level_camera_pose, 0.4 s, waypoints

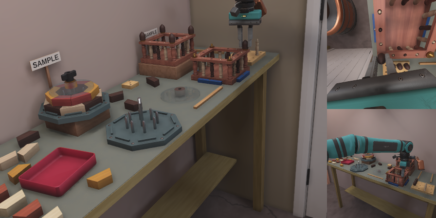R 276 353 1329, 0 100 0, -92 0 39, 22. Camera 1324, -4 41 91, 100 9 0
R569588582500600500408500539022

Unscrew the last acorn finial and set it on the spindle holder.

R569588582500600500419499442000
